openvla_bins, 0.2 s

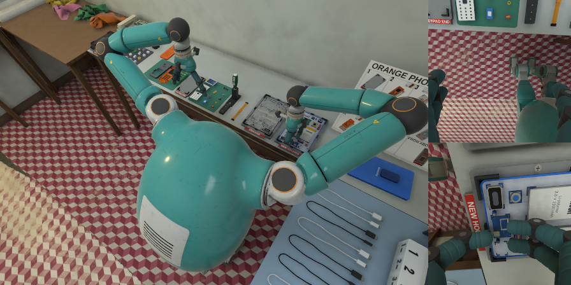R 329 -11 957, 19 63 75, 62 -67 41, 15, tips 0 -16 128, 12 16 130, -12 16 130. L -99 -229 927, 6 56 82, 80 46 -38, 126, tips 0 75 145, 12 -74 147, -12 -74 147. Base. Camera 827, -6 -56 -82

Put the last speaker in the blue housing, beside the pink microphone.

103 113 138 133 119 130 25 128 128 128 128 128 129 128 128 129 128 128 128 128 128 128 255 128 128 128 128 128 128 128 128 128 128 128 128
